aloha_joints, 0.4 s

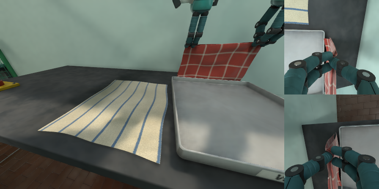R joints 105 69 -66 87 -96 86 43, 630 -265 167, 29 -2 -96, -96 1 -29, 0, tips 0 -8 143, 12 7 145, -12 7 145. L joints 118 24 -70 62 -103 90 63, 626 -54 162, 30 1 -96, 96 0 30, 0, tips 0 4 143, 12 -6 146, -12 -6 145. Torso joints 407. Base. Head 14 29. Camera 188 22 162, 85 22 -48, 24 -97 0
[2.066, 0.418, -1.216, 1.077, -1.799, 1.564, 1.095, 0.00, 0.000, 0.004, 0.143, 0.012, -0.006, 0.146, -0.012, -0.006, 0.145, 1.836, 1.201, -1.152, 1.518, -1.672, 1.494, 0.758, 0.00, 0.000, -0.008, 0.143, 0.012, 0.007, 0.145, -0.012, 0.007, 0.145, 0.407, 0.000, 0.000, 0.000, 0.247, 0.498]

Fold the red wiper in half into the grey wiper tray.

[1.948, 0.475, -1.249, 1.368, -1.829, 1.550, 1.308, 0.00, 0.000, -0.005, 0.139, 0.012, 0.001, 0.142, -0.012, 0.002, 0.142, 1.693, 1.302, -1.166, 1.788, -1.715, 1.408, 0.914, 0.00, 0.000, 0.001, 0.140, 0.012, 0.000, 0.143, -0.012, 0.000, 0.143, 0.407, 0.000, 0.000, 0.000, 0.247, 0.497]
